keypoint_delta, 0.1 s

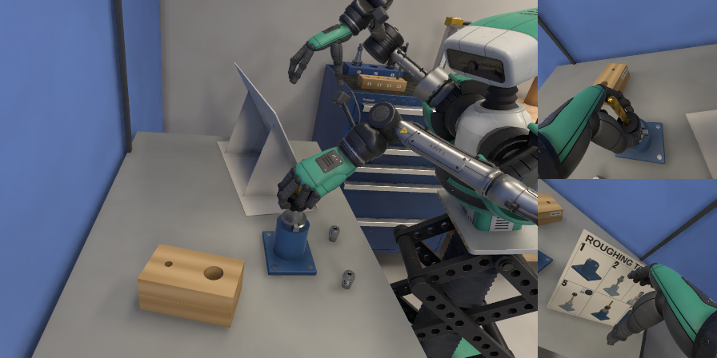R 147 242 930, 0 100 0, -99 0 -12, 96, tips 15 -12 123, 21 106 124, 4 106 125, -13 107 122, -28 104 102. L 99 398 630, -18 94 30, 85 -1 53, 34, tips 18 -21 124, 24 -69 125, 6 -71 125, -10 -40 64, -21 -39 57. Base. Camera 1392, 6 50 87, 99 -11 0

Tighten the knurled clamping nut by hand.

R500500500 L482500494528499490542498537t499473492i499511497m499516496r500500497l501499498 B500500500
